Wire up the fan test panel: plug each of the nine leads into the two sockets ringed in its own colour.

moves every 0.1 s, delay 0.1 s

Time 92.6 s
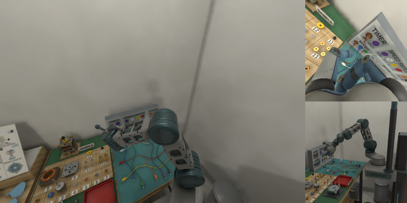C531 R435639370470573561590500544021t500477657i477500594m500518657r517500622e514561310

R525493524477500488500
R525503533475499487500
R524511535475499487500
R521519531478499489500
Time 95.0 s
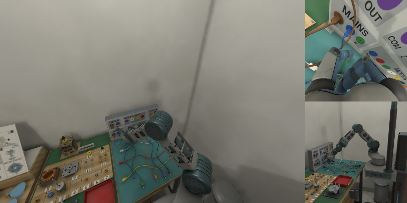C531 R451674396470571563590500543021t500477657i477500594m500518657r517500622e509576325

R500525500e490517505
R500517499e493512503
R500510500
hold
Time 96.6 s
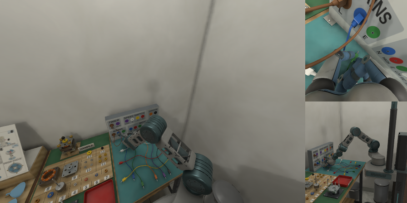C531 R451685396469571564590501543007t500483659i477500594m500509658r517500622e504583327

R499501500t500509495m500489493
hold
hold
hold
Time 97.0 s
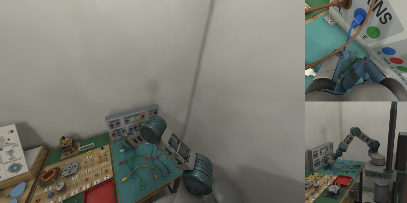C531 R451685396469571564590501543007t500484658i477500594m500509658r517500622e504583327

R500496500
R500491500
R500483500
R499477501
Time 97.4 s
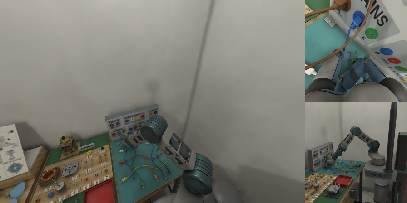C531 R451683396469571564590500543007t500484658i477500594m500509658r517500622e505582327

R496473501
R492473502
R488477502
R487483502500499499500
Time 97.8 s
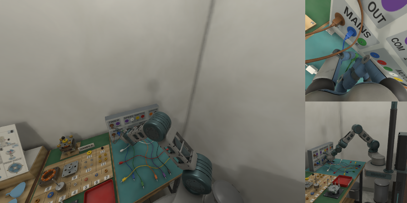C531 R448672397469571564590501543007t500484658i477500594m500509658r517500622e508576325

R489489502
R493494502
R496498501
R498500500
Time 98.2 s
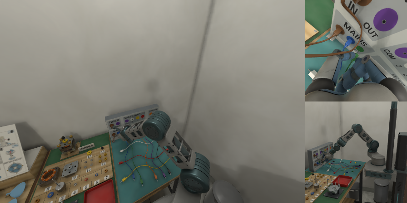C531 R444668397469571563590500544007t500484658i477500594m500509658r517500622e507575325

hold
hold
hold
hold
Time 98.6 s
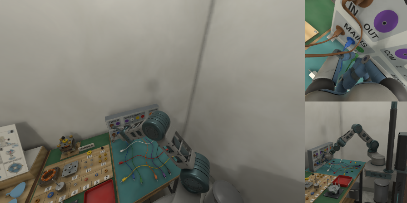C531 R444668397469571564590500544007t500484658i477500594m500509658r517500622e507575325

R499500503
R497500506500501500500
R497500506
R497499505
R499499503
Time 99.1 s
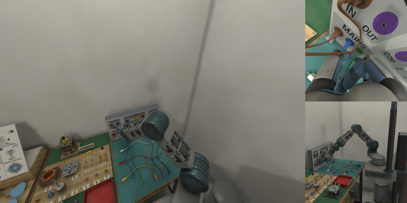C531 R443668399470571564590500543007t500484658i477500594m500509658r517500622e506576326

hold
hold
hold
hold
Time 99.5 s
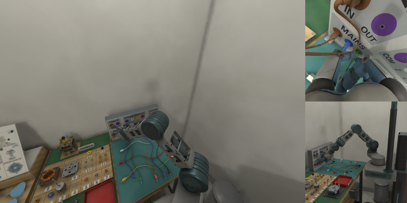C531 R443668400470571564590500543007t500484658i477500594m500509658r517500622e506576326

R497501505
R496502509
R496502508
hold
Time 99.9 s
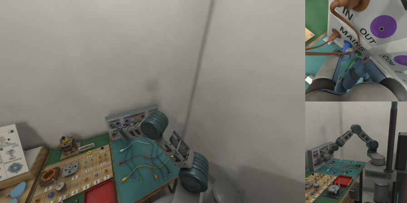C531 R442669401470571564590500543006t500484658i477500594m500509657r517500622e505576327

R499500504500501501500t500501500m500498499
R499501504m500496497
Rm500494496
Rt500503499m500492495
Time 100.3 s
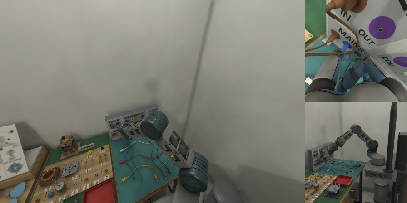C531 R442668402470571564590500543007t500483658i477500594m500509657r517500622e505577327

Rt500504498m500491494
Rt500491499m500508500
Rt500488498
Rt500488497m500508500
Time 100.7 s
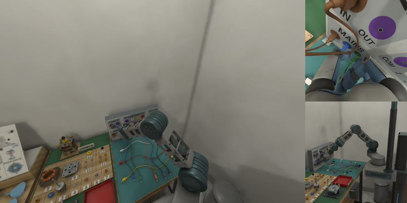C531 R442669402470571564590500543013t500479657i477500594m500511656r517500622e505577327

Rt500497500m500507501
Rt500504502m500503501
Rt500510503m500501501
Rt500506501
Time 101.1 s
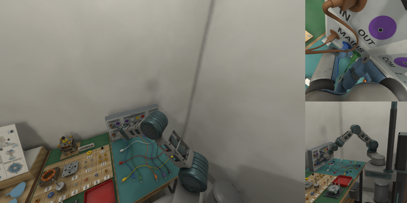C531 R442669402470571564590500543025t500474658i477500594m500519657r517500622e505577327

Rt500502500
Rt500499499
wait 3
R501501497
R501502494
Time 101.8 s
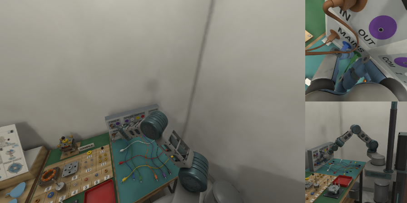C531 R442669402470571564590500543021t500478657i477500594m500518657r517500622e505577327

R503503491
R503504489
R503503490
R502503492
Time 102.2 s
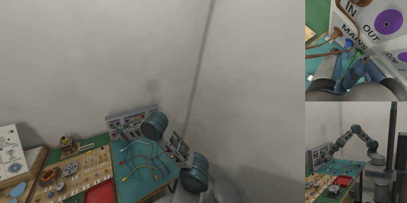C531 R443670399470571564591501543021t500478657i477500594m500518657r517500622e505576326

hold
hold
hold
R500500499t500514499m500491499
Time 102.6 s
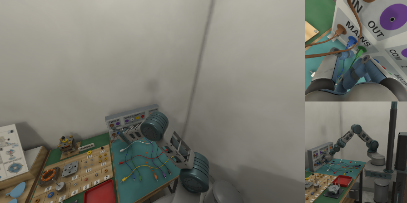C531 R444671397470571564591500543021t500478657i477500594m500518657r517500622e505576325

hold
Rm500490498
Rm500493498
Rt500504499m500491497
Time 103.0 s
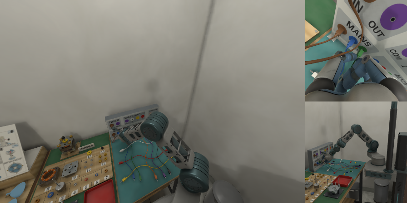C531 R444671397470571564590500543002t500490657i477500594m500511657r517500622e505576325

Rt500505499m500487495
Rt500507498m500486494
Rt500509496m500484491
Rt500511494m500482490
Rt500512492m500483490
hold
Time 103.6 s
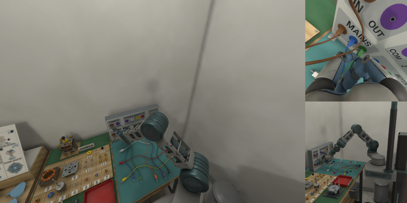C531 R444671396470571564590500543001t500490658i477500594m500510658r517500622e505576325

hold
hold
R498499504
R497498506
